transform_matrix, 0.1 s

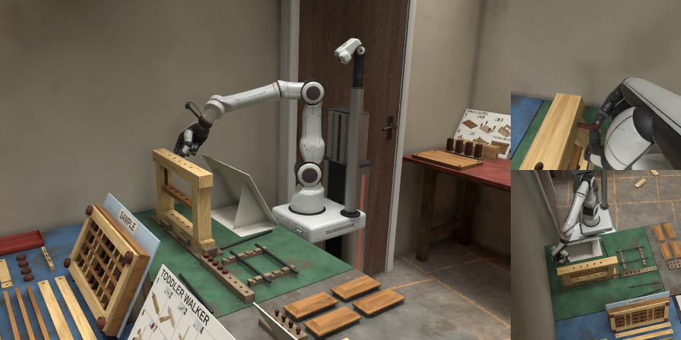R 558 -301 1042, 58 17 -80, -7 -96 -26, 0, tips 25 50 154, 26 79 156, 9 64 89, -15 61 79, -31 59 72. Base. Camera 1351 1583 1595, -52 -81 -29, -84 54 0
matrix: 0.812 -0.072 0.579 0.558 -0.209 -0.962 0.173 -0.301 0.545 -0.262 -0.797 1.042; gripper: 0.000; thumb: 0.025 0.050 0.154; index: 0.026 0.079 0.156; middle: 0.009 0.064 0.089; ring: -0.015 0.061 0.079; little: -0.031 0.059 0.072
base: 0.000 0.000 0.000

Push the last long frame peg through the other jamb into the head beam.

matrix: 0.812 -0.072 0.579 0.563 -0.209 -0.963 0.173 -0.302 0.545 -0.261 -0.797 1.043; thumb: 0.025 0.055 0.153; index: 0.027 0.073 0.153; ring: -0.014 0.061 0.079; little: -0.030 0.059 0.073
